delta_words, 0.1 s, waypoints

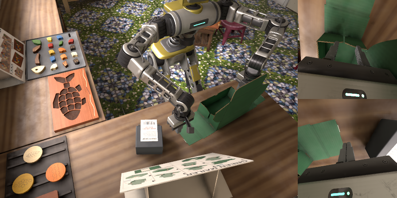R 140 808 488, 0 100 0, -86 0 -51, 0. L 490 783 684, 3 100 -6, 52 -7 -85, 49. Base. Camera 867, 0 77 64, 100 0 0

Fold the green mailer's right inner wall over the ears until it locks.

R right 1 down 2 near 3 tipnear 1 open 5 L down 15 away 2 tipaway 1 tipleft 1 open 1 B500500500
